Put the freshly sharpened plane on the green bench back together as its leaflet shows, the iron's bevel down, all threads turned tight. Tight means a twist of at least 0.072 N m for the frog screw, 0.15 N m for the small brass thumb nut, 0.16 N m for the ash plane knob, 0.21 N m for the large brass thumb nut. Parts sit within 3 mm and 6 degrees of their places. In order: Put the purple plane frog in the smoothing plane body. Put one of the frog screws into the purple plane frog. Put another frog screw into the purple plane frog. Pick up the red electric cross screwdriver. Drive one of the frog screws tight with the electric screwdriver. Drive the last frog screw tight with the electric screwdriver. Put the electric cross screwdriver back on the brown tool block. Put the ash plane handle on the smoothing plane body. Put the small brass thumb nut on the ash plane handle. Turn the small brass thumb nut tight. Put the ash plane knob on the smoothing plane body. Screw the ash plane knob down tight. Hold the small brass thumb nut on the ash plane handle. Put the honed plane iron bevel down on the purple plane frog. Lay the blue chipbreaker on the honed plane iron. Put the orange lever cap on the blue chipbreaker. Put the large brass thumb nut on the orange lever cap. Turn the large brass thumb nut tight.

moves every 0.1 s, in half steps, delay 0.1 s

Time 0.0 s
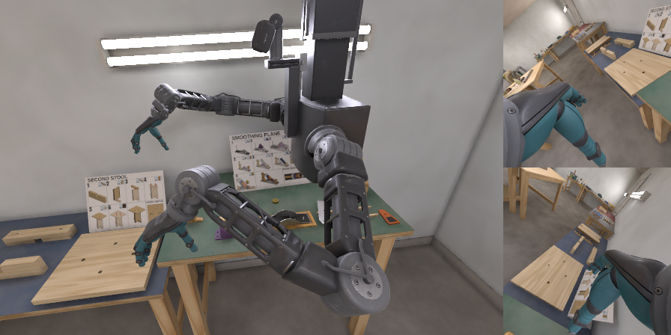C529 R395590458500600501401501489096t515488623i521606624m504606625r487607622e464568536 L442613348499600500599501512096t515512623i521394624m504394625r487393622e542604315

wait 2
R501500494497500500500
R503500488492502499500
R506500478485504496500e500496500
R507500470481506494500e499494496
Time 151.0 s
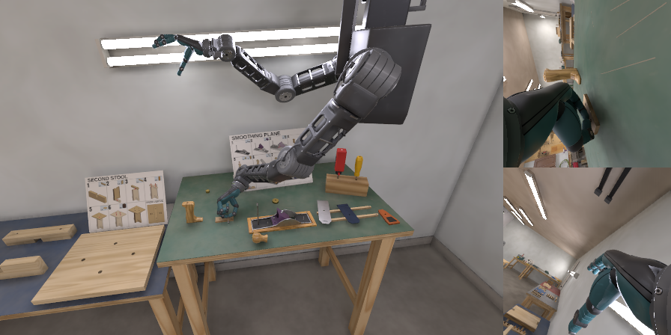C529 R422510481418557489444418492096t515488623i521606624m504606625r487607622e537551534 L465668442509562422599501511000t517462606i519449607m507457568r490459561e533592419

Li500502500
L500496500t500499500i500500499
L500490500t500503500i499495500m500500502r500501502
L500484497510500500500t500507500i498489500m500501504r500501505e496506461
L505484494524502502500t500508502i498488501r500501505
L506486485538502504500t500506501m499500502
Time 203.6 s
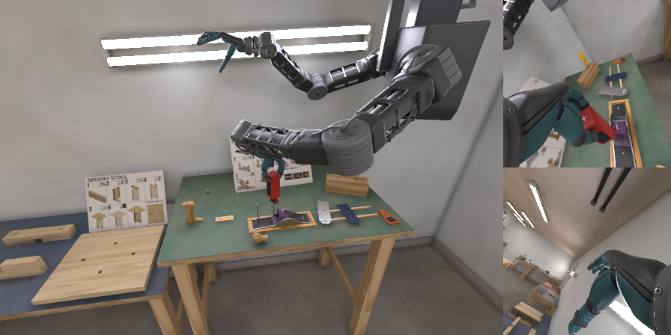C529 R462510485419557489444418492096t515488623i521606624m504606625r487607622e576551539 L514616439500600498417498445036t515479624i524429625m506428625r490457556e551556364

L502506499
hold
hold
hold
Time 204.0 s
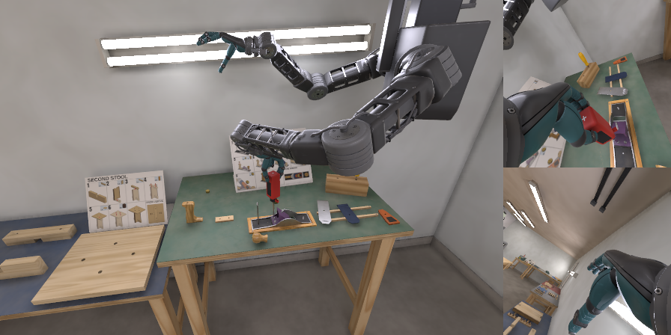C529 R462510485419557489444418492096t515488623i521606624m504606625r487607622e576551539 L514616439500600498417498445036t515479624i524429625m506428625r490457556e551556364

hold
L502506499
hold
hold
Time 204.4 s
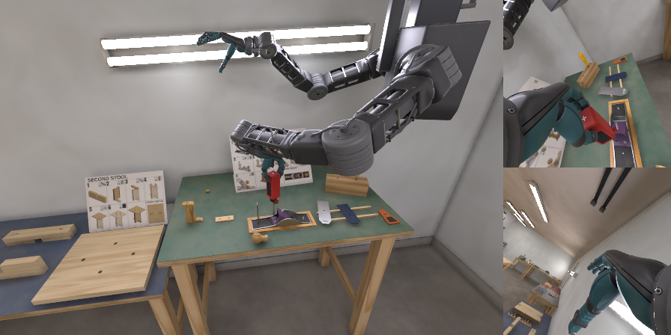C529 R462510485419557489444418492096t515488623i521606624m504606625r487607622e576551539 L514616439500600498417498445036t515479624i524429625m506428625r490457556e551556364

hold
hold
L502506499
hold
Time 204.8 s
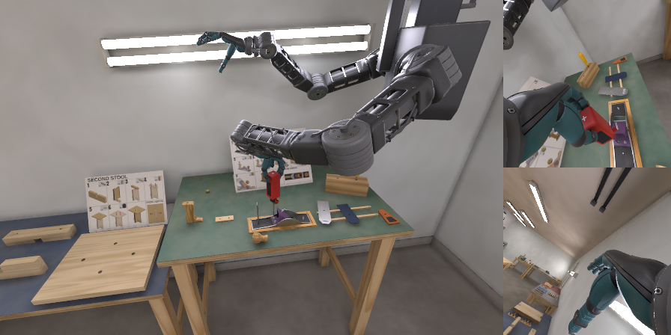C529 R462510485419557489444418492096t515488623i521606624m504606625r487607622e576551539 L514616439500600498417498445036t515479624i524429625m506428625r490457556e551556364

hold
hold
hold
hold
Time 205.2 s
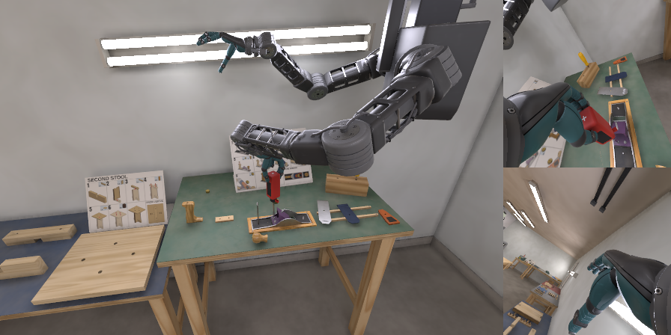C529 R462510485419557489444418492096t515488623i521606624m504606625r487607622e576551539 L514616439500600498417498445036t515479624i524429625m506428625r490457556e551556364

L502506499
hold
hold
hold
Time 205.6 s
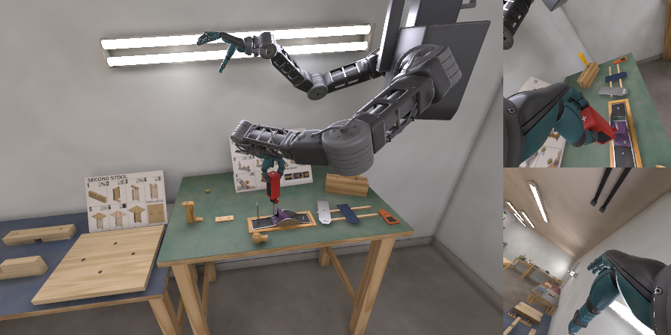C529 R462510485419557489444418492096t515488623i521606624m504606625r487607622e576551539 L514616439500600498417498445036t515479624i524429625m506428625r490457556e551556364

hold
hold
hold
L502506499
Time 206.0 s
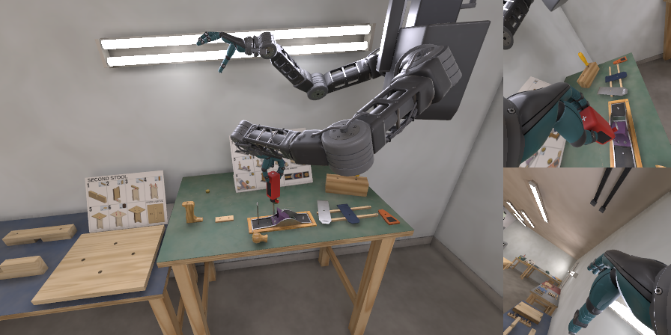C529 R462510485419557489444418492096t515488623i521606624m504606625r487607622e576551539 L514616439500600498417498445036t515479624i524429625m506428625r490457556e551556364

hold
hold
hold
hold
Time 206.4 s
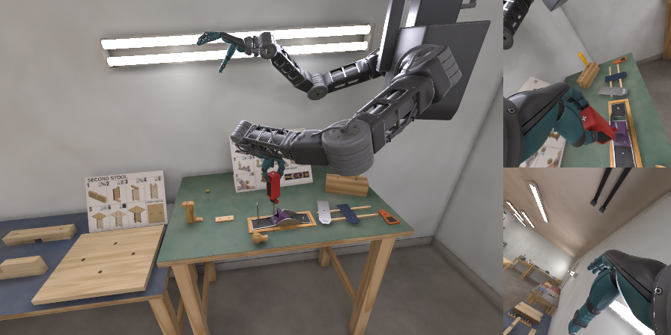C529 R462510485419557489444418492096t515488623i521606624m504606625r487607622e576551539 L514616439500600498417498445036t515479624i524429625m506428625r490457556e551556364

hold
hold
L502506499
hold
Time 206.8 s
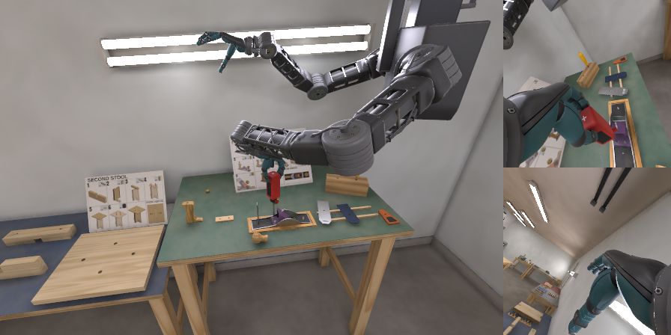C529 R462510485419557489444418492096t515488623i521606624m504606625r487607622e576551539 L514616439500600498417499445036t515479624i524429625m506428625r490457556e551556364

hold
hold
hold
hold
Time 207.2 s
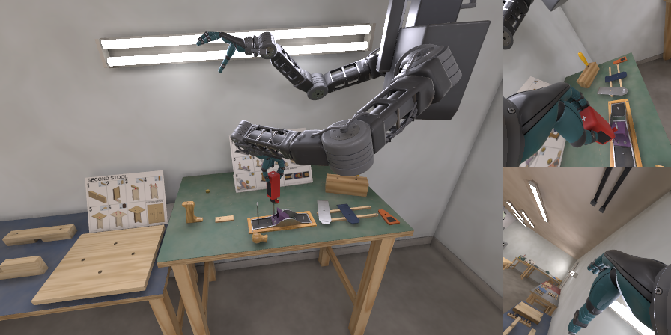C529 R462510485419557489444418492096t515488623i521606624m504606625r487607622e576551539 L514616439500600498417498445036t515479624i524429625m506428625r490457556e551556364

L502506499
hold
hold
hold
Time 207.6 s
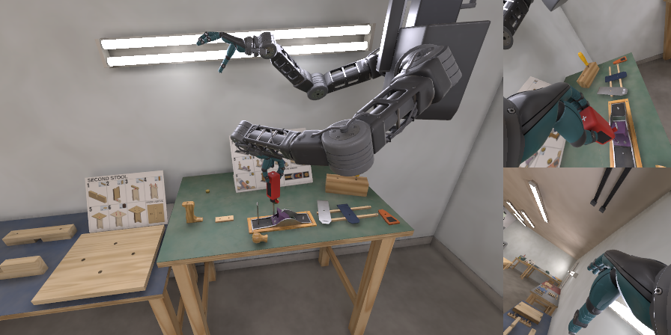C529 R462510485419557489444418492096t515488623i521606624m504606625r487607622e576551539 L514616439500600498417498445036t515479624i524429625m506428625r490457556e551556364

hold
L502508499
hold
hold
